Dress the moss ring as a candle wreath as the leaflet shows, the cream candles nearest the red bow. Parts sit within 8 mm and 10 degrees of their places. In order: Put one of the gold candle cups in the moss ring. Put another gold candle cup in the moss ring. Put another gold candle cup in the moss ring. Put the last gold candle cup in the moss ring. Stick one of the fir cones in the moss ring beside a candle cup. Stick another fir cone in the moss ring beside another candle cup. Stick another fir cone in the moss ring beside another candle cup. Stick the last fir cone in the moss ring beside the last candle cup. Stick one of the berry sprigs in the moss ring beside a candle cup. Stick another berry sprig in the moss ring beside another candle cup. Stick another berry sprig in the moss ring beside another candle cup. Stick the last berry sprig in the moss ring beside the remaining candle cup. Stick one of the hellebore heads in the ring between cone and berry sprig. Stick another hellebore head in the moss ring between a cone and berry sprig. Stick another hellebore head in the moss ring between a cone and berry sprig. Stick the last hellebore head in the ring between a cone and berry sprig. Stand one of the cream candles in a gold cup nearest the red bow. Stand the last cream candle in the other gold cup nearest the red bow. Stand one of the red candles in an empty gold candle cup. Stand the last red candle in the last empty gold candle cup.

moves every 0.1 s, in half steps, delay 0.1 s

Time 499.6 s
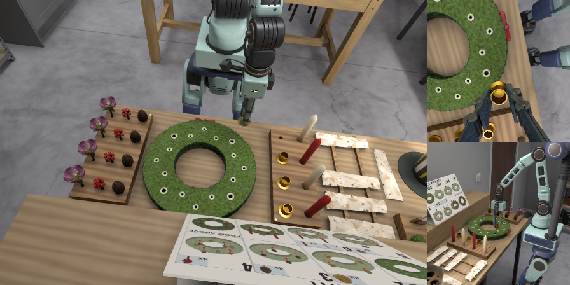C556 R529649374502600500510500600029e522515432

R392512495501498503500
R389512496
R389514496
R389516496499500502500
R393516494499498502500
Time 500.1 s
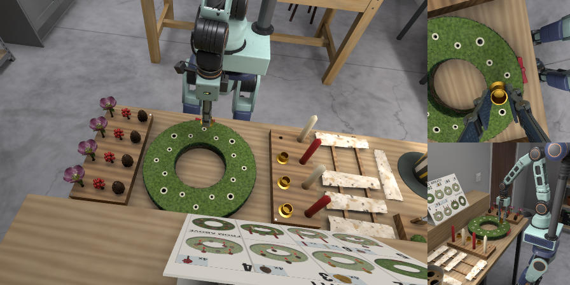C556 R500653373501600500509500600029e514517426

R399518495
R426518497
R451516497
R476508498
hold
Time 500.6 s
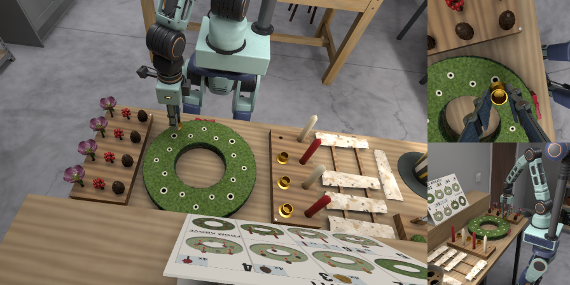C556 R479657372501600500508500600029e507520419

hold
R502500501
R500502500
R499516497
R499530495
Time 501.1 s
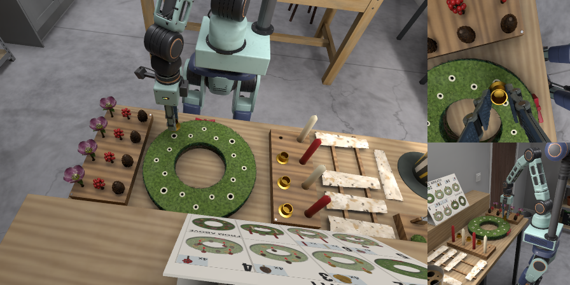C556 R479658372500600500508500600029e506521418

R498530496
R498522499
R500520500
R502524501
R502528501
